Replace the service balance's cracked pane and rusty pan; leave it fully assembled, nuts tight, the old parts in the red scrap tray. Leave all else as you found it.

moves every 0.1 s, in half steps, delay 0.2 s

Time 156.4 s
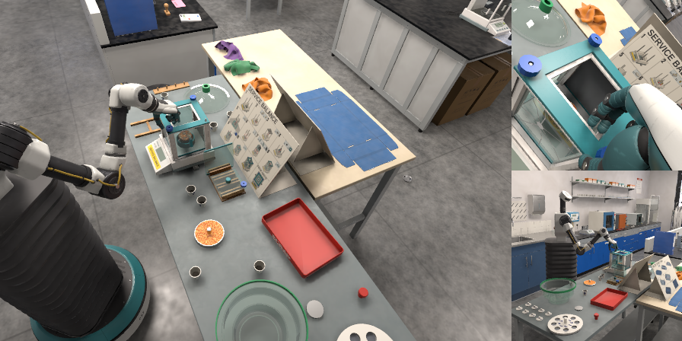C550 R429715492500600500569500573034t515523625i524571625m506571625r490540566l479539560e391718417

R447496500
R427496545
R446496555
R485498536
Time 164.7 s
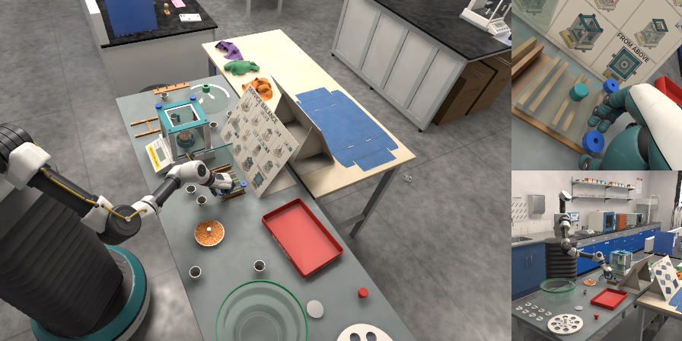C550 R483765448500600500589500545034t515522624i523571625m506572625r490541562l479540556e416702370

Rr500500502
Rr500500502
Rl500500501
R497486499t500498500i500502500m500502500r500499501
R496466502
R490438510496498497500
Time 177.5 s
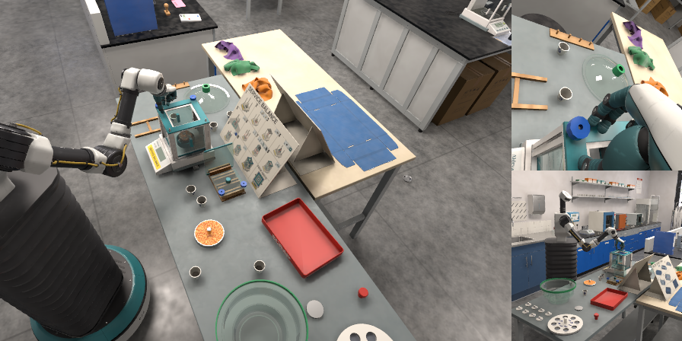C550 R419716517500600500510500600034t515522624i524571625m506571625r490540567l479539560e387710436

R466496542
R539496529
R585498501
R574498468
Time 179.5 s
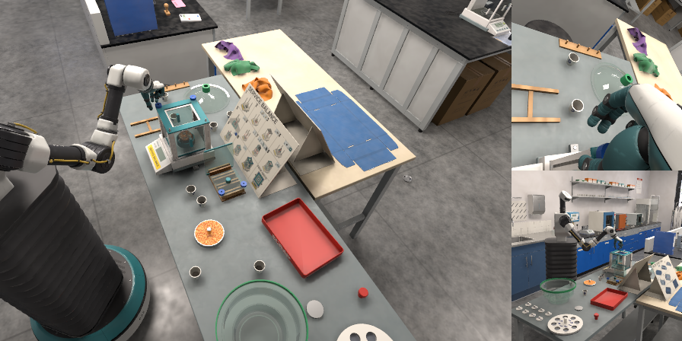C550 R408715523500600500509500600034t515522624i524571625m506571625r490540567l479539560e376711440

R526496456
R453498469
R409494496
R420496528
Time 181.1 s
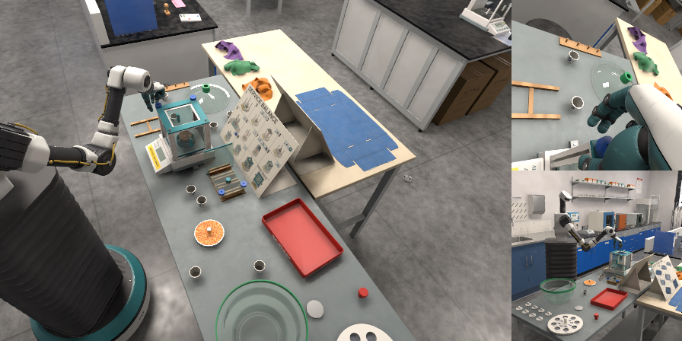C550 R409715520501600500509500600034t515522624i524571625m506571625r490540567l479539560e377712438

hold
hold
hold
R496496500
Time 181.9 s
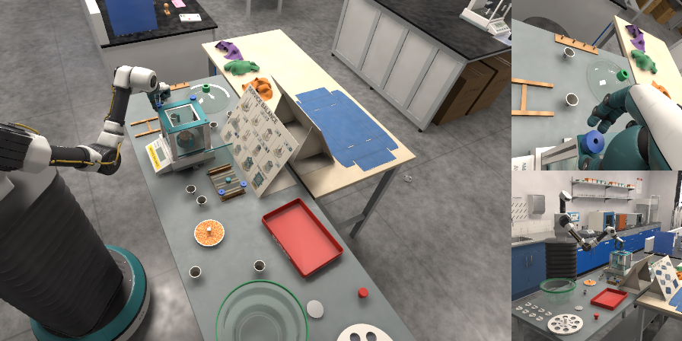C550 R413715520500600500509500600034t515522624i524571625m506571625r490540567l479539560e381711438

hold
Rt500505500i500495500m500496500
Rt500505500i500495500m500496500
Rt500504500i500495500m500496500
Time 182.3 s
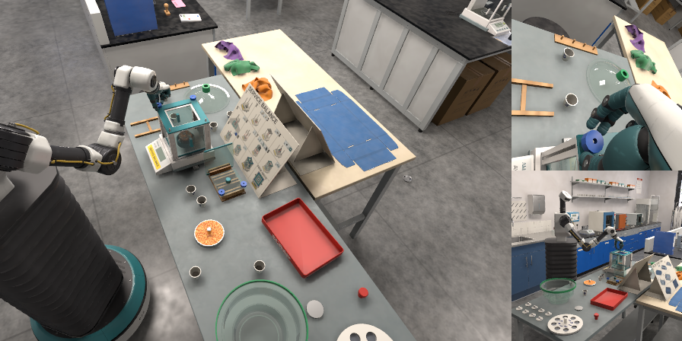C550 R413715520500600500509500600026t515526624i524567625m506568625r490540567l479539560e381711438

R497496499t500499500i500494500m500496500
Rt500502499i500498499m501500500
Rt501509498i499497499m500498499r500500498l500501499
Rt502517496i499495498m500496498r500500497l500500497
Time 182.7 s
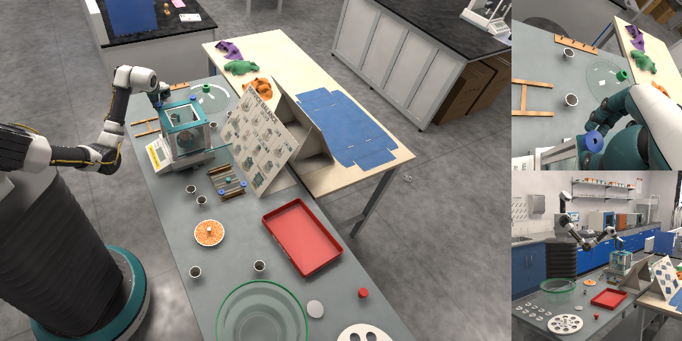C550 R413715520500600500509500600022t515526625i524563626m506564625r490540567l479539560e381711438

Rt502519494i498492497m499493497r500500497l501500497
R497488499r500500497l501500497
R497476499t502517495i498490497m500492497r500500497l501501497
R497466495504502500500r500500497
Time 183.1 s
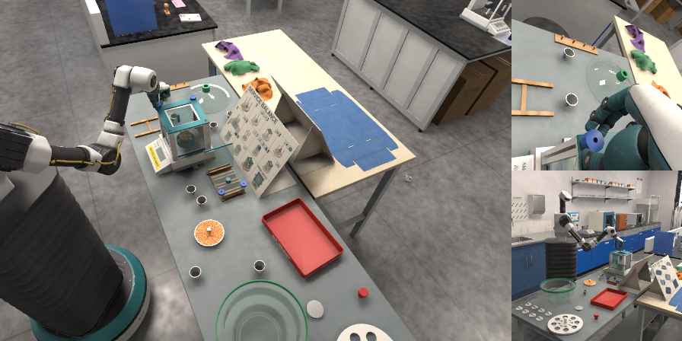C550 R413715520500600500509500600019t515530624i524563625m506564625r490540564l479539557e381711438

R498464483512508500500r500500497l500500498
R495466457518514499500r500500497l500500498
R491466422522522499500
R489472394521526497500r500501498l500501498
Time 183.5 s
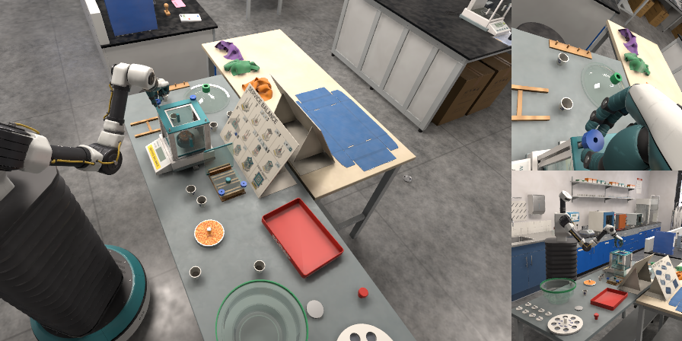C550 R413709518500600505513495599019t515530624i524563625m507564625r490540560l479540554e382710438

R493482380514530497500
R501496378505534497500
R513510383498536496500r500501499l500501499
R523522389494538497500
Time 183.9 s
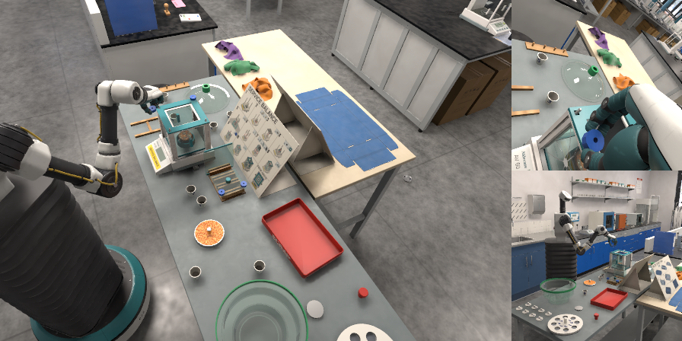C550 R413705498504598517530483594019t515530624i524563625m507564625r490540558l479541552e385719421

R536530400489538497500
R550536413486540496500r499501499
R562544427486540496500
R575550442488540495500
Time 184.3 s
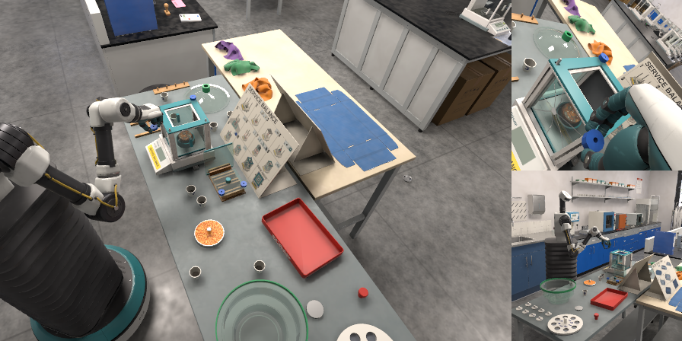C550 R419710477510599511552485584019t515530624i524563625m507564625r490541557l478542551e392722398

R588554456489538497500
R595556470492534498500
R601556481495532498500
R603558489498530501500
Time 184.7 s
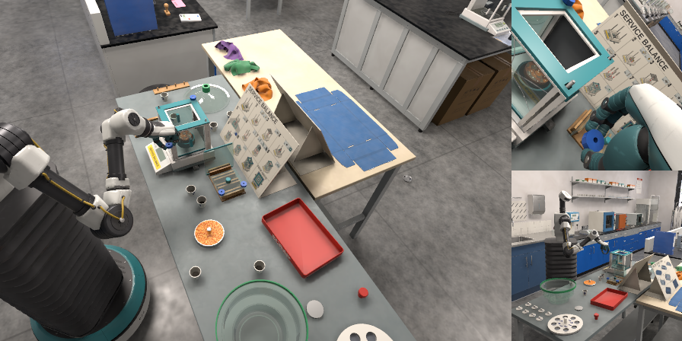C550 R435720466514599501572489568019t515530624i524563625m507564625r490542556l478542551e405714379

R604558493502528504500
R600562499504524507500
R597568506509520511500
R588578515508514514500
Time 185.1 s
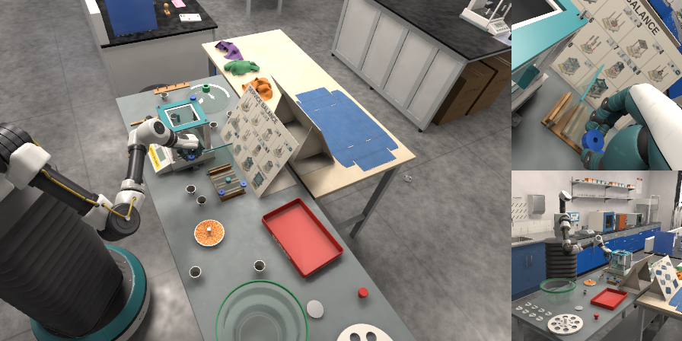C550 R456732464511599497585492553019t515530624i524563625m507564625r490542556l478542551e413706374

R572588519505508513500
R548588521501504511500
R521574513
R504548507501498502500
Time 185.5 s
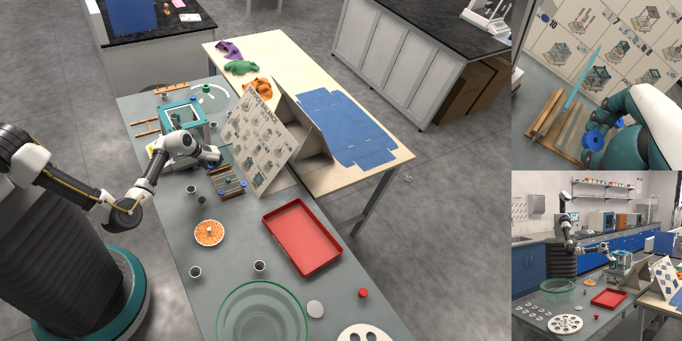C550 R472748466501600500589499545019t515530624i524563625m507564625r490542556l478542551e413707381

hold
hold
hold
hold
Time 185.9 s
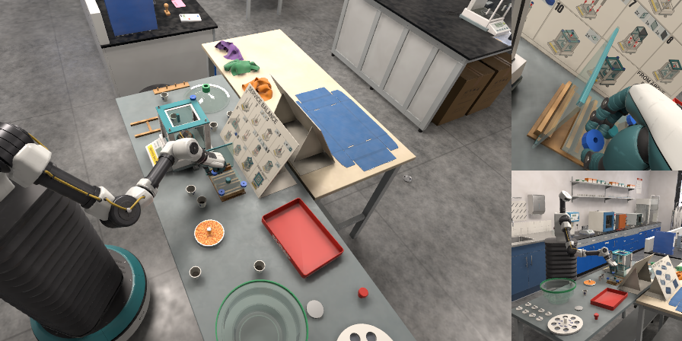C550 R474757467500600500589500545019t515530624i524563625m507564625r490542556l478542551e409711387

R496498502
hold
R496508502
R498528501499500498500
R498540501
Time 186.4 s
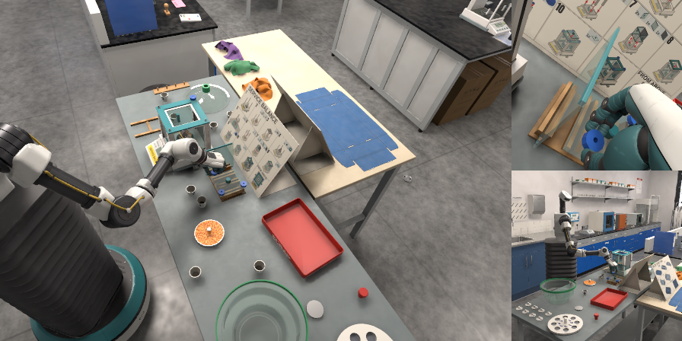C550 R474757468500600500589500545019t515530624i524563625m507564625r490542556l478542551e409711387

R496536502
R498522501
hold
R497500499
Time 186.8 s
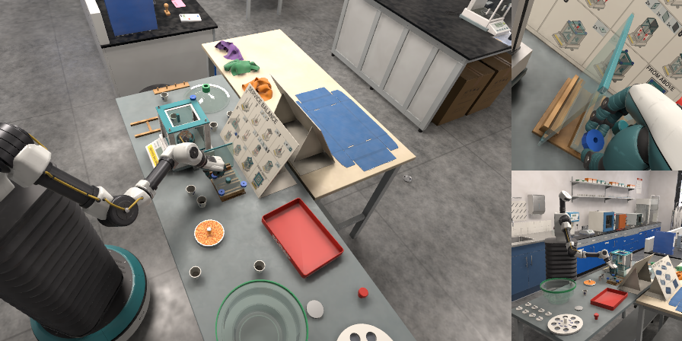C550 R474764468500600500589500545019t515530624i524563625m507564625r490542556l478542551e406714389

hold
hold
Rt501509498i500495499m500496499
Rt500501500i500500501m500499500
Rt500498500i500502500m500502500
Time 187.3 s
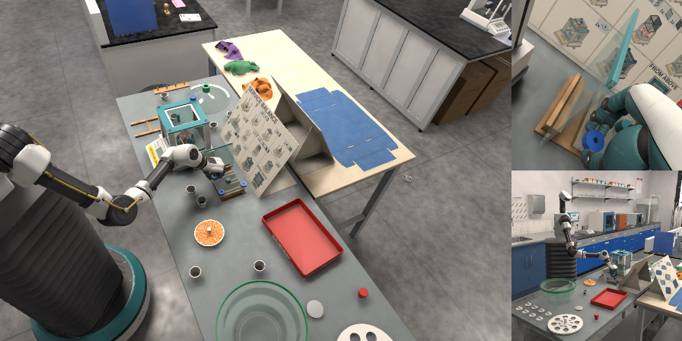C550 R474765468501600500589500545019t515529624i524563625m507564625r490542556l478542551e406714390

Rt500496500i499504500m500504500
Rt500495500i500508500m500507500r500499502l500499501
Rt501495500i500509500l500499504
Rt501498500i500509500m500503500r500499506l500499503
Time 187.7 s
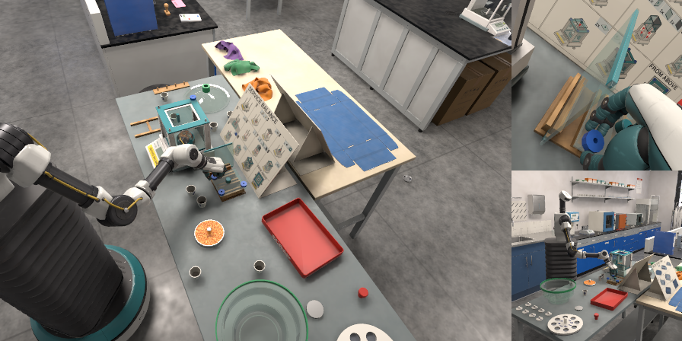C550 R474765468501600500589499545023t514527624i524564625m507566625r490542556l478542551e406714390

Ri500507500r500499504l501499505
Rl500500503
Rr500500502l500500503
Rr500500502l500500502
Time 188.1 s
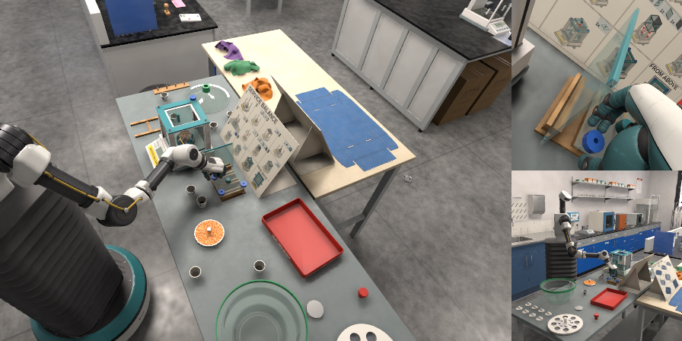C550 R474765468500600500589499545034t515523624i523572625m507571625r490540561l478540555e406714390

Ri500501500r500500502
Rr500500502
R497496499t500497500i500502500m499503501r500500502
R497478499l501499501
R497456499500504500500t500498500
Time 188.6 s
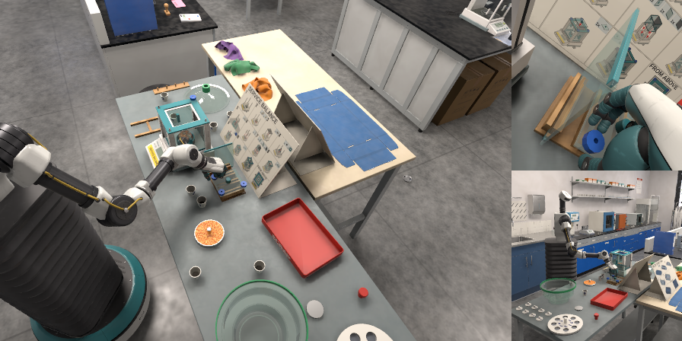C550 R474765468501600500589500545034t515523624i523573625m507571625r490540565l478540559e406714390

R496428497502516504500i500499501m500501500
R490410494503528505500
R480394497505528504500i500498500
R473388506504520503500
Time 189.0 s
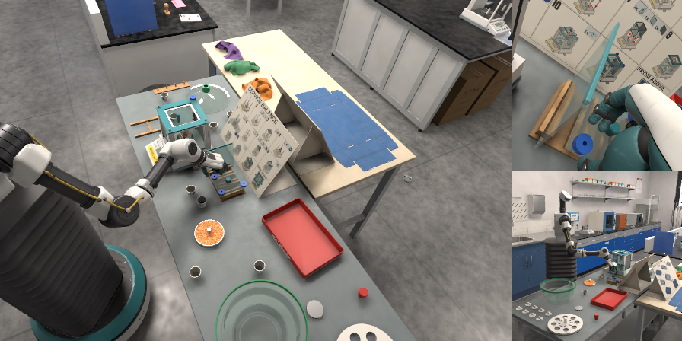C550 R473756467499600501592501539039t515520624i523575626m506574626r490540566l479539559e408712388

R468386516504506498500
R466386526502494495500
R467388536500482491500
R474392549499476489500
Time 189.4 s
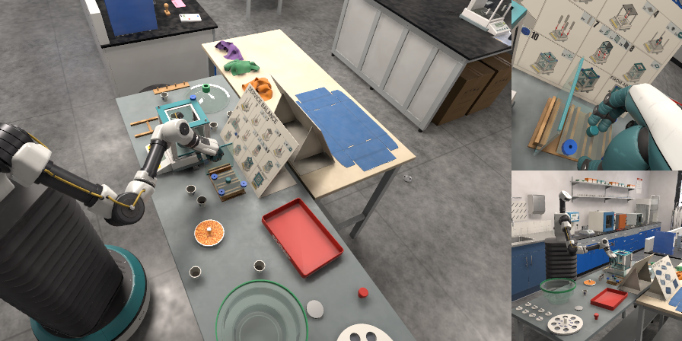C550 R468735469499600504596499529038t515520624i523573625m506574626r490540566l479539559e413708387

R484398562496472489500
R493406575494474489500
R495422590493476495500
R489438600493480499500
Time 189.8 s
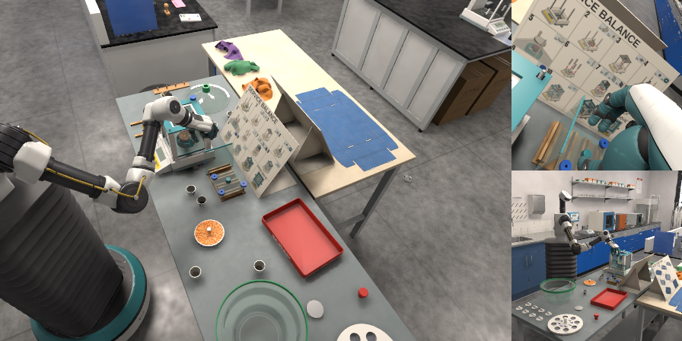C550 R465715478506600503590493544038t515520624i523573625m506574626r490540566l479539559e415706397

R474454606495480503500
R463464607496480505500
R454474603500480504500
R450482603504478503500
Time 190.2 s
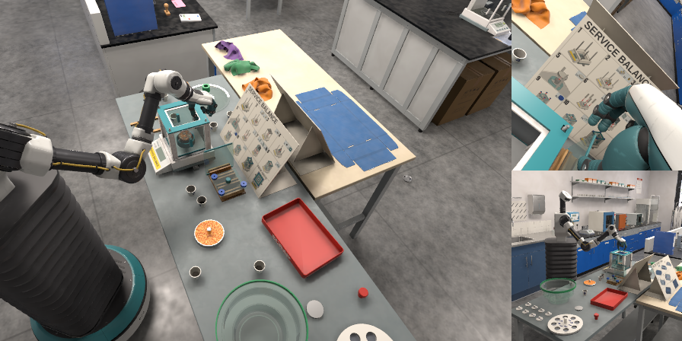C550 R462704498505600499582496557038t515520624i523573625m506574626r490540566l479539559e407703425

R450494603507476501500
R454506603511474499500
R463524603511474499500
R473538595507476501500
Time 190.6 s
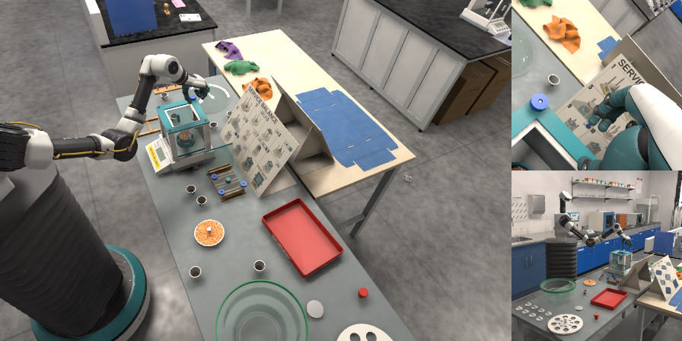C550 R452702519503600502573497569038t515520624i523573625m506574626r490540566l479539559e397697443

R482542574497484504500
R488540545489492504500
R495540519
R497538504
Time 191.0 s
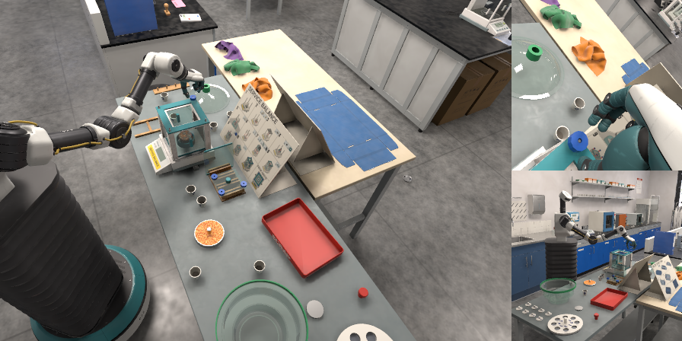C550 R447709536501600503562497578038t515520624i523573625m506574626r490540566l479539559e391691452

R498526496
hold
R498498496500500500500
hold
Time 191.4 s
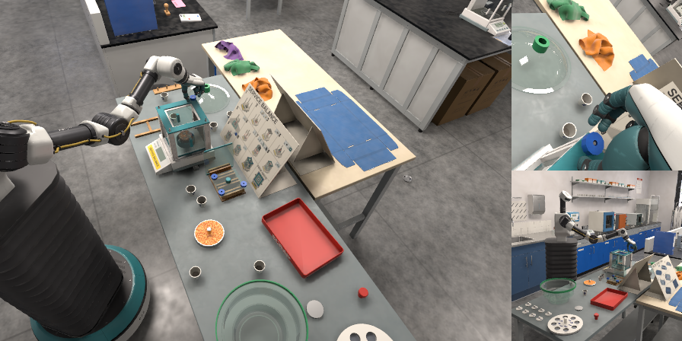C550 R447716537500600500562500578038t515520624i523573625m506574626r490540566l479539559e390689454

hold
R479496512t500503499i500499500m500498499
R465496524t500509499i500496500m500495499r500501499l500500499
R474496531t501514497i500493499m500493498r500500497l501500497
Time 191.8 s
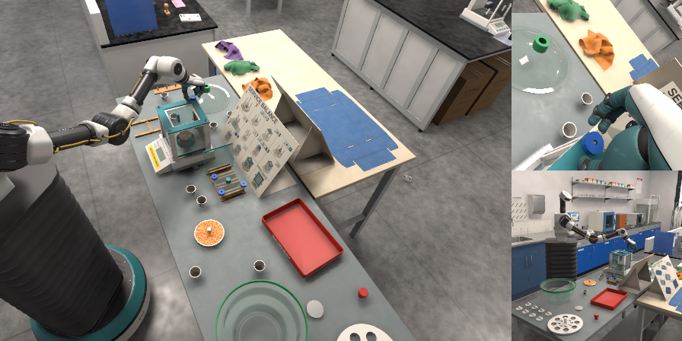C550 R447716537500600500562500578038t515521624i523573625m506574626r490540566l479539559e390689454

R502496520500500500500t501516497i499492499m500492498r500500497
R543496483t499494501i500502500m501502501r500500502l500500501
R565496448r500500502
R543496433t497487503r500500502
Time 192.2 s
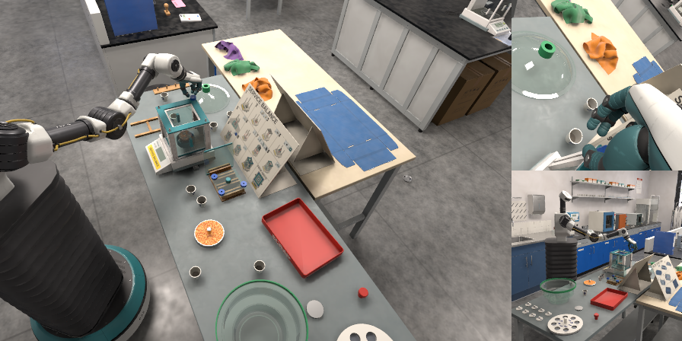C550 R444716542500600499562501579015t516536622i523566624m506566623r490540563l479539557e388686457

R504498441t492494501m500502500r500500501
R450498493t495500500
R425496542t499501499
R447496566
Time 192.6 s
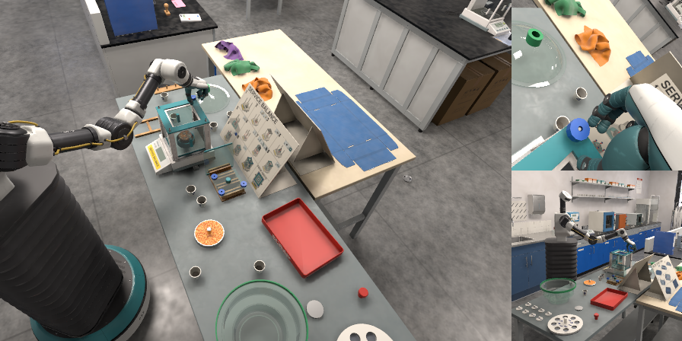C550 R450716532500600500562500578035t516521625i523571625m507571625r490540566l479539559e393691450

R491496553
R537494509t510507501m500498500
R562490468t516515501m500499500
R545498441t506506500
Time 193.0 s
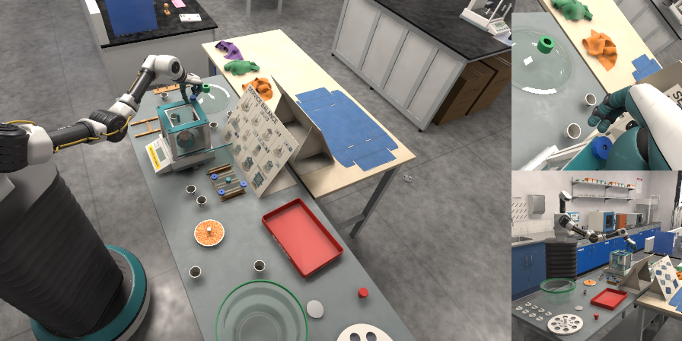C550 R445716540500600499562501579044t505513624i523571625m506572625r490540566l479539559e388687456

R500496447t500506499
R448498492t499502500
R424496540
R448494563t499499500
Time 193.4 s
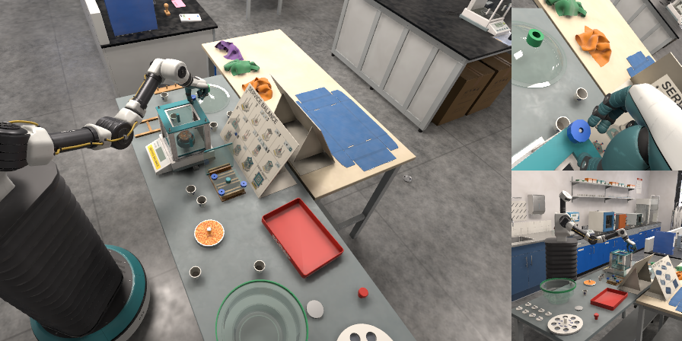C550 R450716532500600500562500579032t517524624i523571625m506571625r490540566l479539559e393691451

R491496553
R536494512t510505500
R560492469t514513500
R540494448t515516500
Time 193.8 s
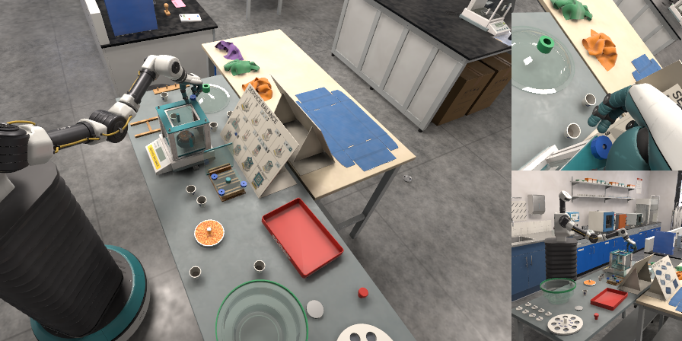C550 R445717540500600498562501579046t501510623i523571625m506571625r490540566l479539559e388688456

R496496452t509507500
R444496494t502500500
R425496537t499497501
R451494559t497497500
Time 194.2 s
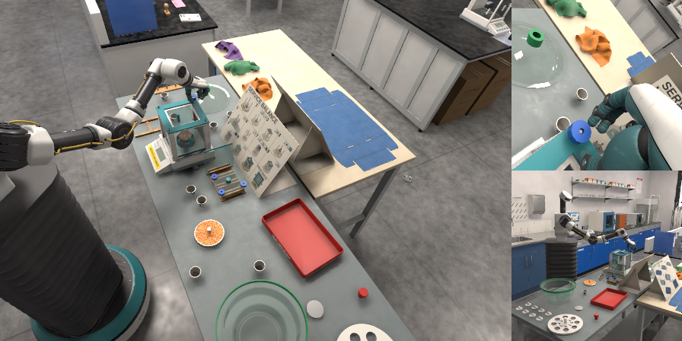C550 R450716533500600500562500579030t518526624i523571625m506571625r490540566l479539559e393691451

R494496551
R548496503t498498500
R572496456
R546496434
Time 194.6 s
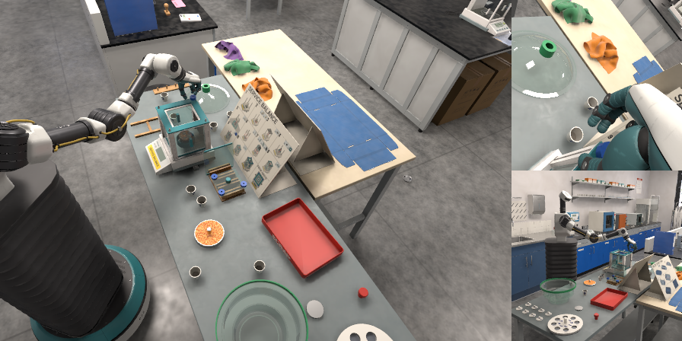C550 R444716542500600499562501579033t516523624i523571625m506571625r490540566l479539559e387687456

R501496444t494504500
R445498496
R421496544t500501500
R447494566
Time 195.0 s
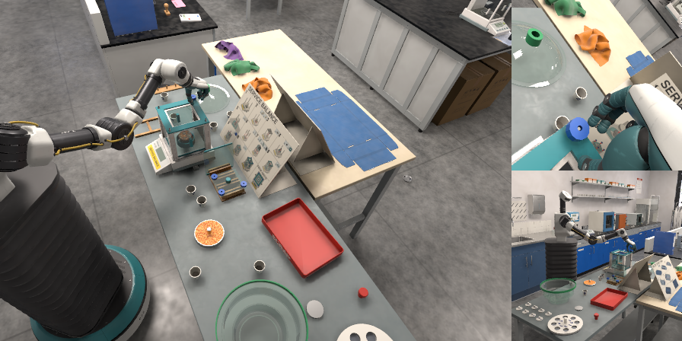C550 R451716532500600500562500578034t515522624i523571625m506571625r490540566l479539559e393691450

R492496552m500499500
R539494508t510506500
R562492468t517514501
R543496442t507505500
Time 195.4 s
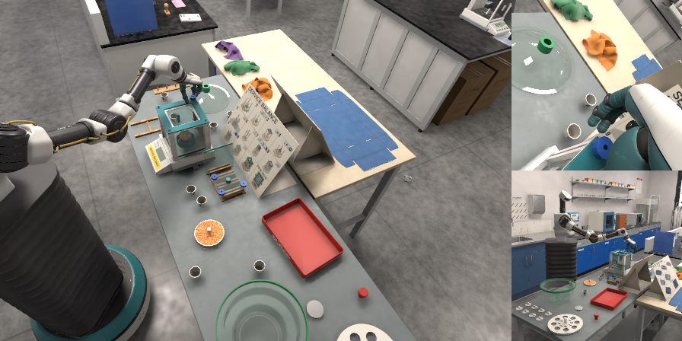C550 R445716540500600499562501579043t505514624i523571625m506571625r490540566l479539559e388687456

R500496447
R448498492t499502500
R426496539t498500500
R450494562
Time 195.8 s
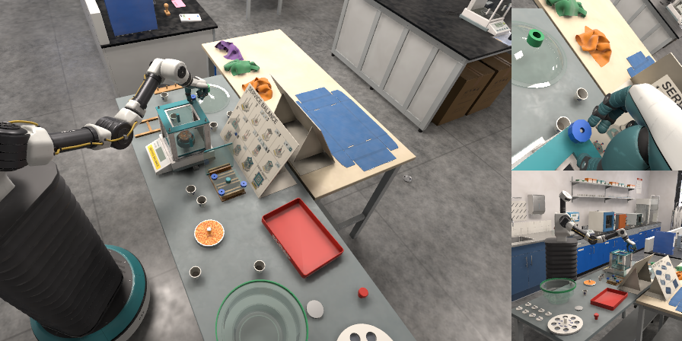C550 R450716532500600500562500579033t517523624i523571625m506571625r490540566l479539559e393691451

R492494552
R538492511t510505500
R561490471t514512500
R542496445t511509500
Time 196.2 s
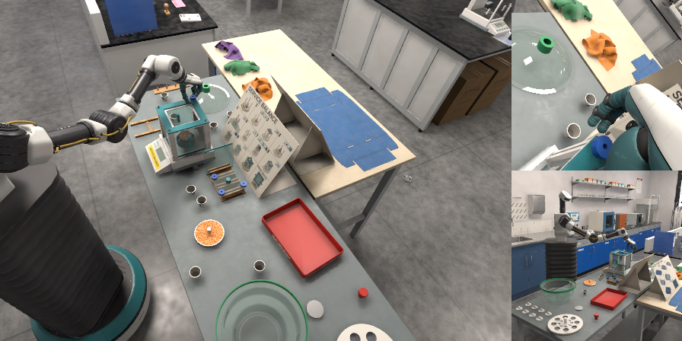C550 R445716540500600498562501579046t501511623i523571625m506572625r490540566l479539559e388688456

R499496448
R448496492t501502500
R425494537t499499500
R448494547t498498500
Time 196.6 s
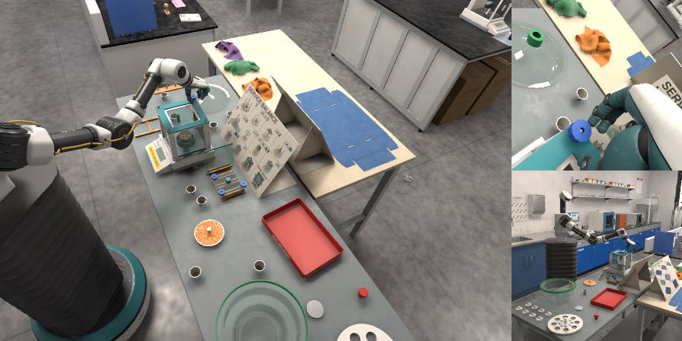C550 R450716532500600500562500579032t517524624i523571625m506571625r490540566l479539559e393691451

R490496528
R522496499
R530496484
R520496482
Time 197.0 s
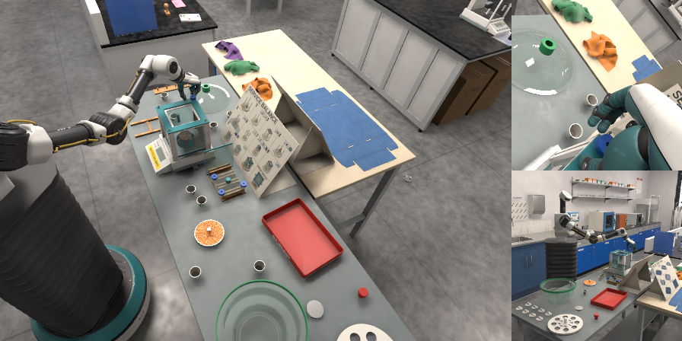C550 R443716539500600499562500578034t516523624i523571625m506572625r490540566l479539559e387690454

hold
hold
hold
hold
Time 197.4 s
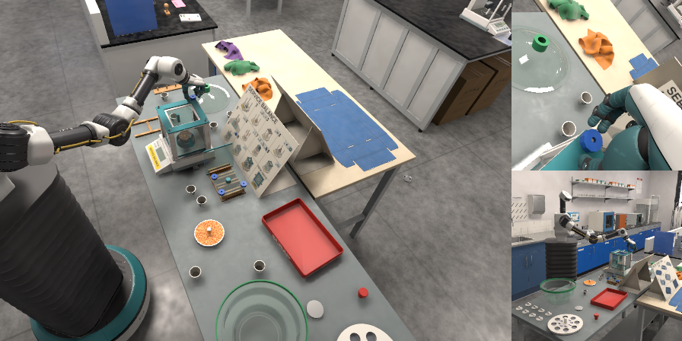C550 R448716536500600500562500578034t515522624i523571625m506571625r490540566l479539559e390689453

hold
R481498511
R468498525
R474496532
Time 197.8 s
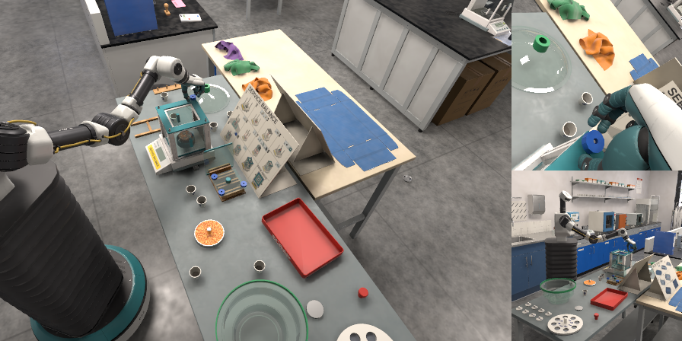C550 R447716537500600500562500578034t515522624i523571625m506571625r490540566l479539559e390689453

R501496522
R542496486
R565496448
R543496433
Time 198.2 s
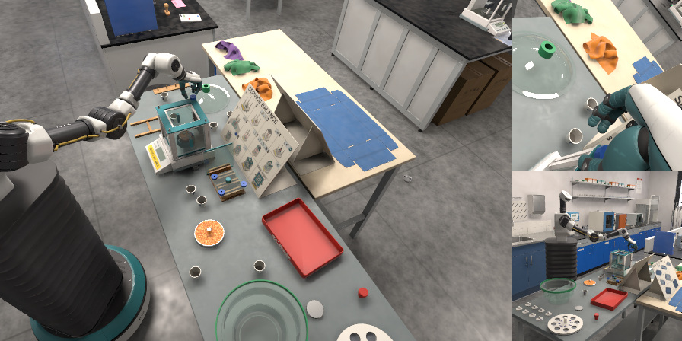C550 R444716542500600499562501579034t515522624i523571625m506571625r490540566l479539559e388686457

R500496445t494505500
R445496496
R423494543t499501500
R448494563
